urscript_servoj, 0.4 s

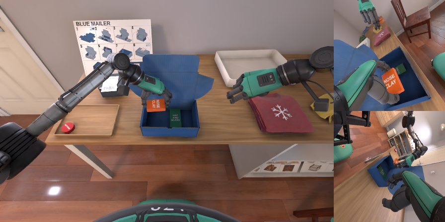R joints 23 64 -18 108 99 -71 -85, 456 -259 204, 40 6 -91, -14 99 0, 36, tips 15 21 124, 24 72 125, 6 72 125, -10 40 66, -21 39 60. L joints 48 29 -48 88 75 -75 -44, 487 44 134, 0 1 -100, -10 99 1, 70, tips 15 -4 124, 24 -88 125, 6 -89 125, -10 -43 56, -22 -42 51. Torso joints 315. Base. Head 0 49. Camera 103 0 584, 61 0 -79, 0 -100 0
servoj([0.3983, 1.1166, -0.3066, 1.8827, 1.7250, -1.2307, -1.4758]) # right
rq_move(160) # right
set_thumb([0.015, 0.021, 0.124]) # right
set_index([0.024, 0.072, 0.125]) # right
set_middle([0.006, 0.072, 0.125]) # right
set_ring([-0.010, 0.040, 0.066]) # right
set_little([-0.021, 0.039, 0.060]) # right
servoj([0.8409, 0.5007, -0.8353, 1.5420, 1.3141, -1.3054, -0.7759]) # left
rq_move(69) # left
set_thumb([0.015, -0.004, 0.124]) # left
set_index([0.024, -0.088, 0.125]) # left
set_middle([0.006, -0.089, 0.125]) # left
set_ring([-0.010, -0.043, 0.056]) # left
set_little([-0.022, -0.042, 0.051]) # left
set_torso([0.315])
set_base([0.000, 0.000, 0.0000])
set_head([-0.0001, 0.8516])

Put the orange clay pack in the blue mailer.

servoj([0.3975, 1.1160, -0.3070, 1.8834, 1.7246, -1.2297, -1.4756]) # right
rq_move(159) # right
set_thumb([0.016, 0.021, 0.124]) # right
set_index([0.024, 0.073, 0.125]) # right
set_middle([0.006, 0.072, 0.124]) # right
set_ring([-0.010, 0.040, 0.067]) # right
set_little([-0.021, 0.039, 0.059]) # right
servoj([0.9056, 0.2578, -0.9362, 1.2705, 1.2812, -1.2575, -0.9198]) # left
rq_move(109) # left
set_thumb([0.015, -0.016, 0.124]) # left
set_index([0.023, -0.082, 0.125]) # left
set_middle([0.006, -0.082, 0.124]) # left
set_ring([-0.010, -0.044, 0.056]) # left
set_base([0.000, 0.000, 0.0001])
set_head([-0.0015, 0.8492])
